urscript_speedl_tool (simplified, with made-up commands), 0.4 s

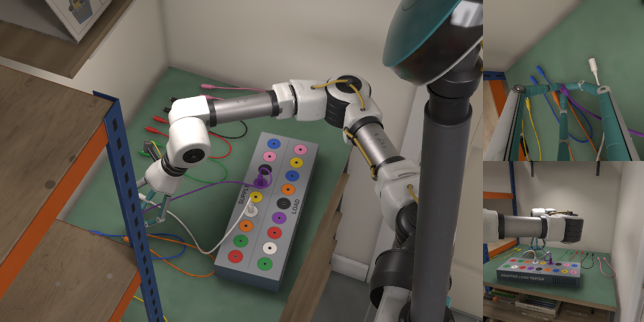R -258 1445 954, -49 87 -6, 86 50 11, 9, tips 0 -12 198, 9 6 198, -8 5 197. Base. Camera 1486, -1 79 61, 100 1 0

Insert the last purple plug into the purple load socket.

speedl(in_tool([-0.024, 0.043, -0.173, -0.14, -0.06, 0.22]), a=5)
rq_move(244)
set_thumb([0.000, 0.018, -0.008])
set_index([-0.023, -0.013, -0.012])
set_middle([0.021, -0.012, -0.013])
set_base([0.000, 0.000, 0.000])
